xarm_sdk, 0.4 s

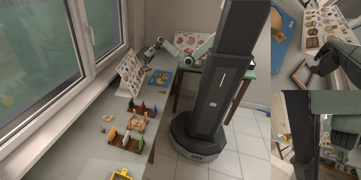R 178 629 92, 9 32 -94, -88 47 7, 11, tips 19 35 149, 20 78 150, 8 52 90, -13 48 79. Base. Camera -1217 332 779, 77 24 -59, 28 -96 -2
arm.set_servo_cartesian([177.6, 628.5, 92.1, 175.6, 19.0, -119.3])
arm.set_gripper_position(83)
arm.move_thumb(19.3, 34.6, 148.6)
arm.move_index(20.5, 77.9, 150.2)
arm.move_middle(7.8, 52.2, 89.7)
arm.move_ring(-13.4, 48.3, 79.4)
base.move(0.0, 0.0, 0.0)

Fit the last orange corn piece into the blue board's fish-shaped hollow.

arm.set_servo_cartesian([199.7, 721.4, 103.0, 175.3, 21.4, -119.4])
arm.set_gripper_position(82)
arm.move_thumb(19.3, 34.3, 148.6)
arm.move_index(20.3, 77.6, 150.2)
arm.move_middle(7.4, 52.4, 89.2)
arm.move_ring(-13.5, 48.4, 79.1)
